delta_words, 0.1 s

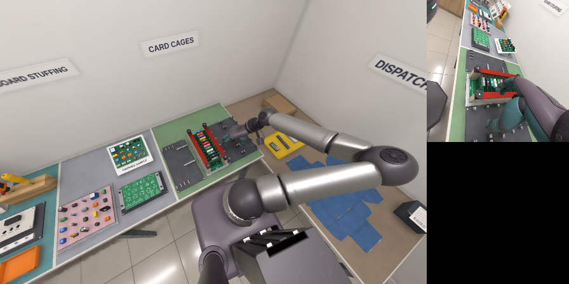R 110 642 408, 0 100 0, -100 0 9, 67, tips 15 6 124, 24 88 125, 6 88 125, -10 41 64, -22 40 58. Base. Camera 823, 0 84 55, 100 0 0

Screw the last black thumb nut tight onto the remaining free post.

R right 44 up 28 away 33 cw 6 open 3t500498500i500501500m500501500r500500501l500500500
